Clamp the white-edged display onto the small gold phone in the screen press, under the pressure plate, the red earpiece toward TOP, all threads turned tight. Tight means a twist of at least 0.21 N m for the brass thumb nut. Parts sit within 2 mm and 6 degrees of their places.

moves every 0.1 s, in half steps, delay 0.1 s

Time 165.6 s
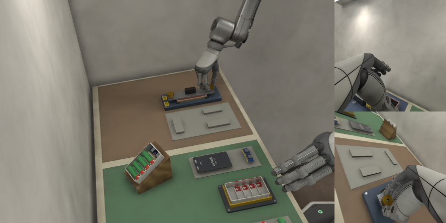C535 R522720597502600500420501440019t515528634i526564635m507563635r489546560e591606642 L548647401420559513543540581104t509510633i525388635m507387635r489387631e673676404

R505496499501618503500t501517496
R504498498501620503500t501517496e604662420
R504498500502620501500t501517496m499490496
R504498500502610501500t500508498i499497499m499494498
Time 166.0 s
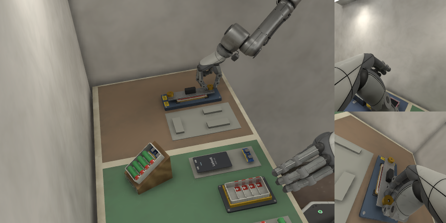C535 R522720597501600499402501522019t515530634i526563635m507566636r489547560e619636633 L549647400420559513543540581104t509510633i525388635m507387635r489387631e673676405

R504498500503596499500t500499500i500501500m500499500e499618406
R506498501503568499500t500499500m500499499
R506498501503534499500t500499500i500501500m500500499
R504498500t500498500
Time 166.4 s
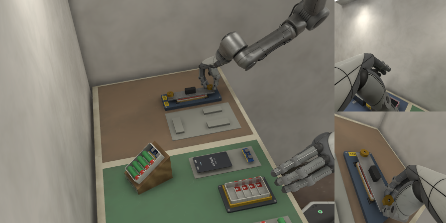C535 R522720597500600499431501573022t515528634i526565636m507568636r489547560e622660614 L548647400420559513543540581104t509510633i525388635m507387635r489387631e673676405

Ri499501500m500500499
Rt499495500i499505500m500504500
R503498499t499495500i500511499m500510499r500498505
Rt499497500i500511499
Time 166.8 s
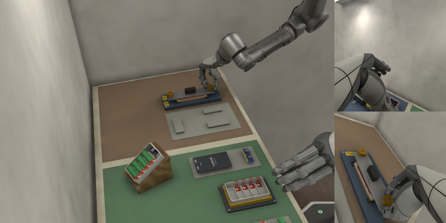C535 R523720597500600500433501574028t514525634i526569636m507570636r489547560e621662613 L548647401420559513543540581104t509510633i525388635m507387635r489387631e673676405

Rt500500501i500506500m500505500r500499506
R503498499500482500500t500502500i500501500m499500500r500499506
R500498500500452500500m500499500r500499505e511444551
R500498500499422502500t501505500i500498500m500497500r500498504
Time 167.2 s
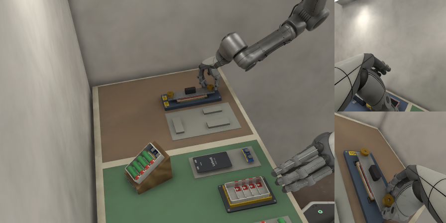C535 R522720597501600500426501567037t514524634i526577635m507577635r489545568e622660614 L548647400420559513543540581104t509510633i525388635m507387635r489387631e673676405

R503498499499400502500t501505500i500496500m500495500r500499502e494376595
R503498499499388502500m500495500
R503496499497384501500t501505500i500496500m500495500
R501496498497394501500t500499500i500496500m500495500
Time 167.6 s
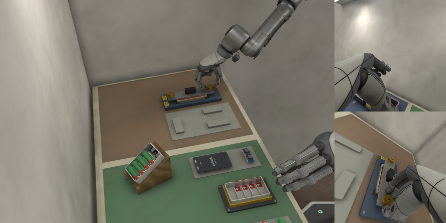C535 R522720597500600501400500500028t515528634i526573635m507572635r489543571e619637632 L549647401420559513543540581104t509510633i525388635m507387635r489387631e673676405

R501496498497410501500t500500499m500495500
R501496498498434499500i500496501m500495500
R503496499498458499500t500501500i500496500m500495500
R503496499498480499500t500499500i500495500m500495500
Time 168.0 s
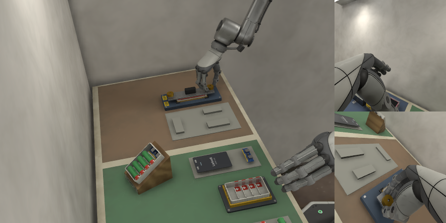C535 R522720597500600501417501445024t515527634i526569636m507566636r489543571e601613642 L548647401420559513543540581104t509510633i525388635m507387635r489387631e673676405

R504496500498498499500i500494500m500501500
R504496500498518499500m500501499
R504498500500538500500t501506499i499498499m500495498
R504498500502554501500t502518496i498493497m500489496r500500498
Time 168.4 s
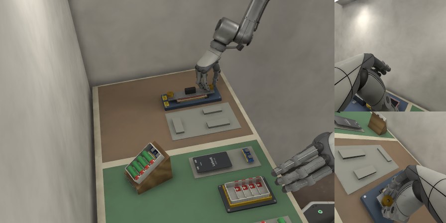C535 R522720597501600500415501448023t515526634i526565636m507566636r489543571e599611642 L548647401420559513543540581104t509510633i525388635m507387635r489387631e673676405

R503498502501566503500t503528492i497488495m499485494r500500497e581584474
R502498501499570502500t503529490i497485494m499484492r500500497
R503498499500572500500t503529490i497484494m499483492r500500497
R504498498502574501500t503529490r500500497
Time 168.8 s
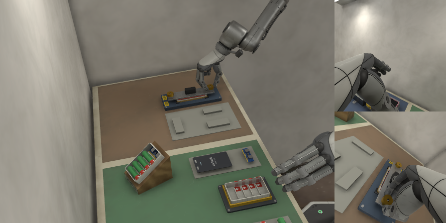C535 R522720597500600499400500492018t515530634i526564635m507564635r489543568e614627638 L548647401420559513543540581104t509510633i525388635m507387635r489387631e673676404

R504498498502574501500t503529490r500500497
R505498496502572501500t503530489i497486494r500500497
R504498500503570499500t503530489i497488495m497482491r500501497
R506498501501566498500t503529490i498489496m497480491r500501497e493578438
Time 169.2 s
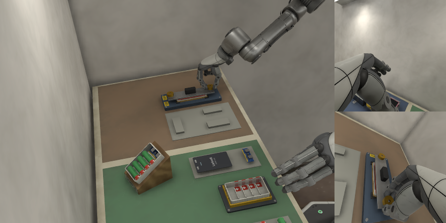C535 R522720597500600499410500543018t515530634i526562635m509566636r489543564e623647625 L548648400420559513543540581104t509510633i525388635m507387635r489387631e673676405

R507498504500562500500t503529490i498490496m496478490
R507498504502548501500t503529490m496477489r500501498
Rt503529490i498492497
R509498505501508498500t503528490i497491497m499475488r500502499
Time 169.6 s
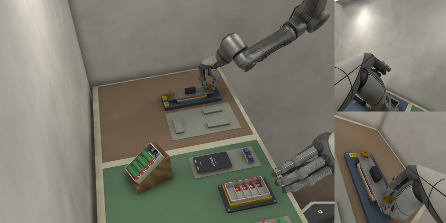C535 R522720596499600499431500573016t516532634i526560634m507567637r489545561e622662613 L548648400420559513543540581104t509510633i525388635m507387635r489387631e673676405

Rt503528490m498477490
R509500505501502498500t503528489m496476489
Rt503529489i497490496
Rt503529489
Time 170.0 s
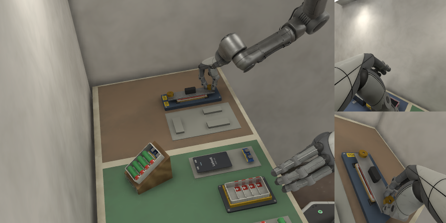C535 R522720596500600500432500574016t515531634i526560635m510568637r489546561e622663612 L548647401420559513543540581104t509510633i525388635m507387635r489387631e673676405

R509500505t503528489
Rt503528490i498491497
Rt502523492i498493497m497480491
Rt501509498i499497499m498492497
Rt500499500i499500500m500500501
Ri499501500m500501500
hold
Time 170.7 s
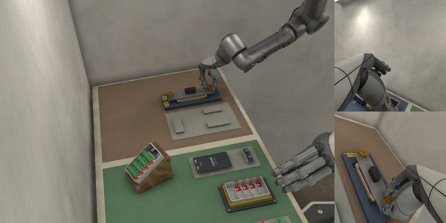C535 R522720596500600500432500574019t515530634i527561635m509569638r489546561e622663612 L548647400420559513543540581104t509510633i525388635m507387635r489387631e673676405

Rt500499500i499501500m501501500
Rt500498500i499502500m501502500
Rt499494500i500509500m500506499r500499503
Rt498490500i500514499m499510498r500499505
Ri499516499m498512498r500499506
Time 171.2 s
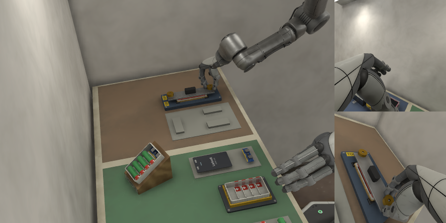C535 R522720597500600500433500574025t515528634i527567636m510571637r489546561e622663612 L548647401420559513543540581104t509510633i525388635m507387635r489387631e673676405

Rt499496500i499508500m498506499r500499506
Rt500501500i499501500m498500499r500499505
Rt501503500m499497500r500498504
Rm500497500
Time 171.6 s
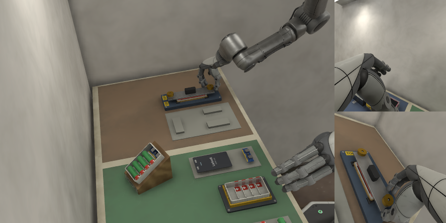C535 R523720597500600500433500574044t514520634i526580635m507581635r489545569e622663612 L548647401420559513543540581104t509510633i525388635m507387635r489387631e673676405

hold
Rt500501500
hold
R503498499500496500500m500499500
R500498500500472500500i500501500e505464534
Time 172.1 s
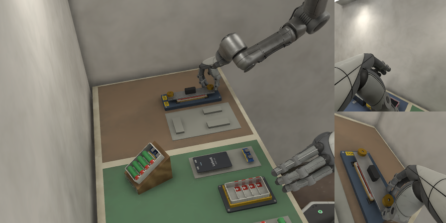C535 R522720597500600500432500574039t514523634i526578635m507578635r489543571e622663612 L548647401420559513543540581104t509510633i525388635m507387635r489387631e673676405

R500498500500440500500t500507499i500498500m500497499r500500499
R502498501500412500500t500501500i500500501m500499500r500500501
R503498499497394501500t500503500i500497500m500496500e487368599
R503498499497386501500t500503500i500496500r500500501
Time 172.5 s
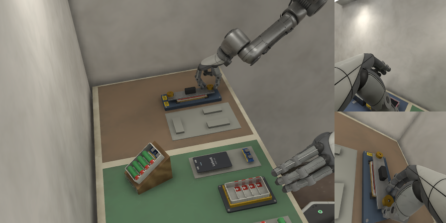C535 R522720597501600501406500533035t515526634i526578636m507576635r489543571e623650623 L548647401420559513543540581104t509510633i525388635m507387635r489387631e673676405

R504498498497386501500i500494500m500496500
R504496498497400501500t500499500m500496500
R503496499496418500500i500495500m500496500
R503496499497444498500i500495500m500496500
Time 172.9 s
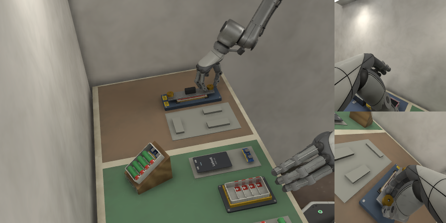C535 R522720597500600501409500458028t515527634i526572636m507571635r489543572e609620640 L548647401420559513543540581104t509510633i525388635m507387635r489387631e673676405

R503496499498466499500i500495500m500496500
R503496499500488500500i500495500m500496500
R504498500500506500500i500495500m500495500
R504498500499526502500i500495500m500495500
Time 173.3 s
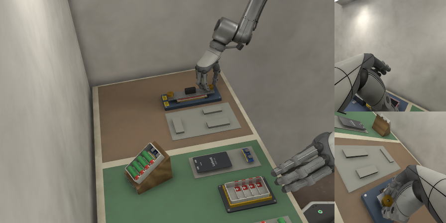C535 R522720597500600501419501441024t514526634i526566636m507566635r489543572e597610642 L548647401420559513543540581104t509510633i525388635m507387635r489387631e673676404

R503498499499544502500t500504499i500498499m500499499
R503498502500560500500t501515497i499493497m499494497r500501498e575572480
R503498502500570500500t502526493i498489495m499489494r500500497
R503498502502572501500t502528491i497486495m499485493r500500497
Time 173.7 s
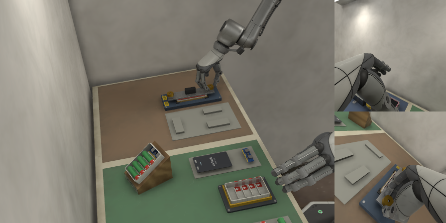C535 R522720597501600500404500472019t515529633i526563635m507566635r489544571e609620640 L548647400420559513543540581104t509510633i525388635m507387635r489387631e673676405

R502498501502572501500t502526491r500500497
R502498501502572501500t502527491i496485495m499485494r500500497e541596443
R503498499500572500500t502528491i496484494m499486494r500500497
R503500502503570499500t502528490r500500497
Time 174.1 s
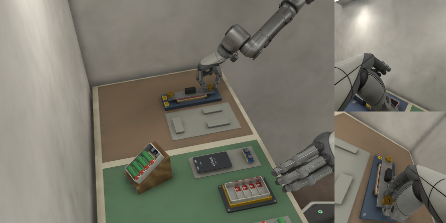C535 R522720597500600499403500524018t515530634i526562635m507565635r489543567e622640630 L548647401420559513543540581104t509510633i525388635m507387635r489387631e673676405

R505500503503566499500t502528491i497488495m499484493r500501497
R507498504503562499500t502528490m498483492r500501497
R507498504501556498500t502528490i497490496r500501497e485562444
R509500505501538498500t502527490i497491496m498480490e487536467
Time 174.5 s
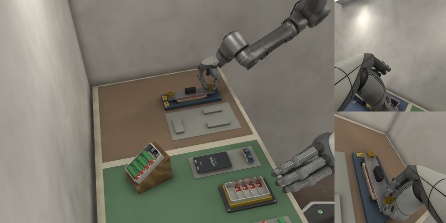C535 R522720596500600499424500565016t516532634i526559634m508568636r489544563e623658616 L548647400420559513543540581104t509510633i525388635m507387635r489387631e673676405

Rt502527490i498489496m499476489r500501498
Rt501526491
Rt501526491i498490496m495477490r499502499
Rt501521493i497493497m493479491
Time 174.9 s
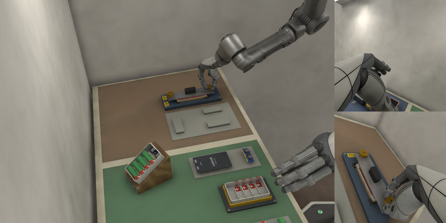C535 R522720596500600499433500574014t516533633i527557634m513568636r489545561e622663611 L548647400420559513543540581104t509510633i525388635m507387635r489387631e673676405

Rt500508498i499497499m497492497r500500501
Rt500499500i499500500m504500500r501499501
Ri500500499
Ri499500499m501500499
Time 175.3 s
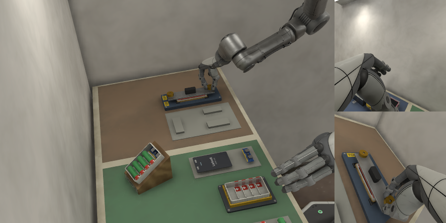C535 R522720596500600499433500574017t515531634i527559635m511571637r489546561e622663611 L548647400420559513543540581104t509510633i525388635m507387635r489387631e673676405

Rt500499500i499500499m501499499
Rt500497500i499501500m502501499
Rt499493500i500508500m501505499r500499502
Rt498490500i499516500m499507498r500498505
Ri499519500m496507499r500499506
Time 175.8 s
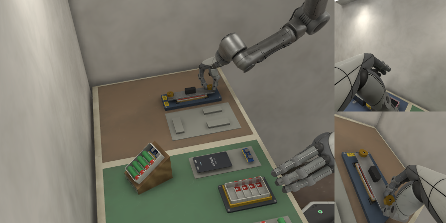C535 R522720596500600499433501574024t515528634i528564635m513573636r490545562e622663611 L548647400420559513543540581104t509510633i525388635m507387635r489387631e673676405

Rt499497501i498513500m495503500r500499506
R500498500t500501500i499503500m496500500r500500505
hold
Rt500502500i500497501m499499500
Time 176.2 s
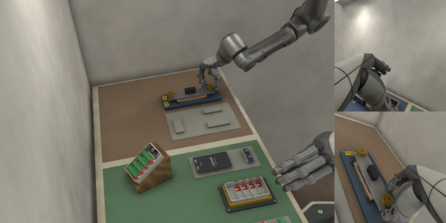C535 R523720597500600500433501574042t514521634i526581635m508579635r490544569e622663612 L548647401420559513543540581104t509510633i525388635m507387635r489387631e673676405

hold
hold
hold
Rr500500501
hold
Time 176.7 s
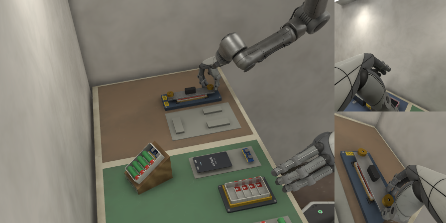C535 R523720597500600500433501574039t514523634i526578636m507578635r490544571e622663612 L548647401420559513543540581104t509510633i525388635m507387635r489387631e673676405

R502492501
R502476501
R503458499502500501500
R507438497
R514422492503500507500t500497500i500503500m500503500e505484515
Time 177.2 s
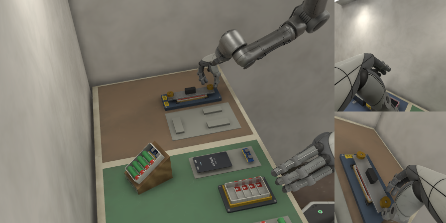C535 R522715597500600500432500574039t514523634i526578636m507578635r490544572e622662613 L548647401420559513543540581104t509510633i525388635m507387635r489387631e673676405

R526410483509500512500t499494500i500506500m500506500e522484511
R543410472514500520500t499491500i500509500m500509500e538490499
R559416463517500526500t498490500i500510500m500510500e558496486
R565428458519500530500e568498476
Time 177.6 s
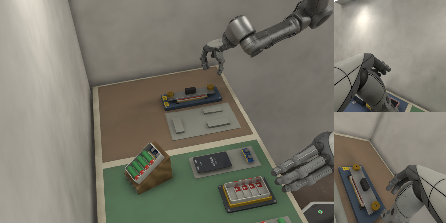C535 R527698594491599506433490573050t513518634i526584636m507584635r490544572e626659615 L548647401420559513543540581104t509510633i525388635m507387635r489387631e673676405

R563440458519500530500e567498470
R554454465518500525500e559496472
R541468475512500519500e545496480
R524480484507500511500
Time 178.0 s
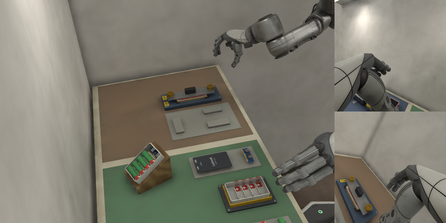C535 R539684587471594520438466570063t512511634i526591636m507591635r490544572e640658609 L549647400420559513543540581104t509510633i525388635m507387635r489387631e673676405

R511492493
hold
hold
hold
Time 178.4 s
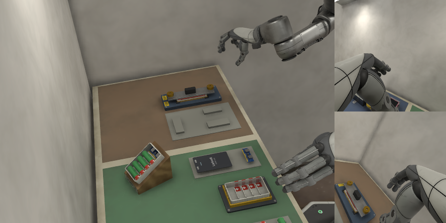C535 R541681585466591523440460569064t512511634i526591636m507591635r490544572e643658607 L548647400420559513543540581104t509510633i525388635m507387635r489387631e673676405

hold
hold
R503500502
R503502502
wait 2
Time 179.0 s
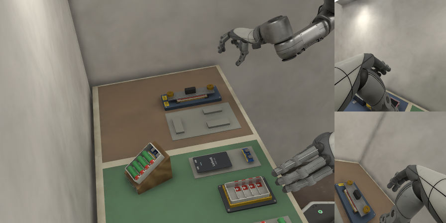C535 R542682585466591523440460569064t512511634i526591636m507591635r490544572e644658608 L548647400420559513543540581104t509510633i525388635m507387635r489387631e673676405

R503498502
hold
hold
hold
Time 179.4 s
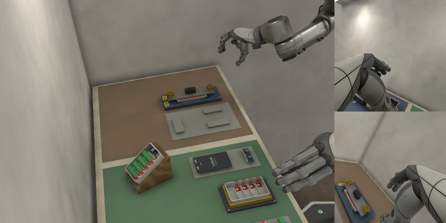C535 R542682585466591523440460569064t512511634i526591636m507591635r490544572e644658608 L548647400420559513543540581104t509510633i525388635m507387635r489387631e673676405

hold
hold
hold
hold
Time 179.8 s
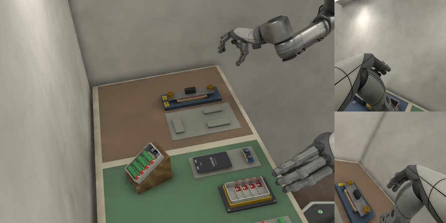C535 R542682585466591523440460569064t512511634i526591636m507591635r490544572e644658608 L548647400420559513543540581104t509510633i525388635m507387635r489387631e673676405

hold
hold
hold
hold
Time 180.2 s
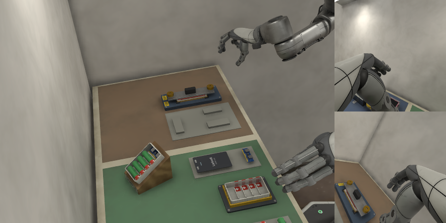C535 R542682585466591523440460569064t512511634i526591636m507591635r490544572e644658608 L548647400420559513543540581104t509510633i525388635m507387635r489387631e673676405

done
